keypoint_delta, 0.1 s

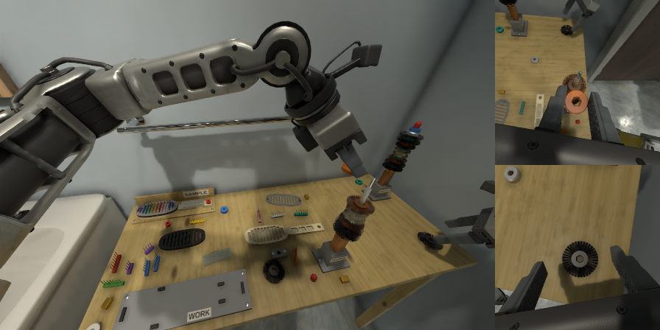R 555 424 282, -27 86 42, 84 0 54, 81. L 179 165 239, 67 74 -2, -3 0 -100, 28. Base. Camera 1246, 0 58 82, 100 0 0

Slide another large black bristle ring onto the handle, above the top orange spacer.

R497505500513499513492499493 L520501499499499505499499495 B500500500
